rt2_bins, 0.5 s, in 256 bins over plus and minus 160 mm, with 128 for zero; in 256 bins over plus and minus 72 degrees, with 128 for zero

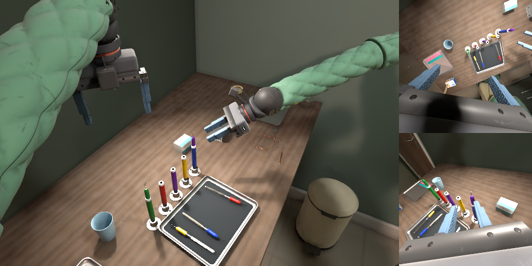R 674 307 196, 15 86 -49, 99 -17 0, 38. L 541 559 427, 0 0 -100, 0 -100 0, 110. Camera 66 531 731, 74 -23 -63, -31 -95 -2

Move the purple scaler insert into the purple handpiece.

0 142 138 116 128 128 128 167 129 129 127 128 128 128 0
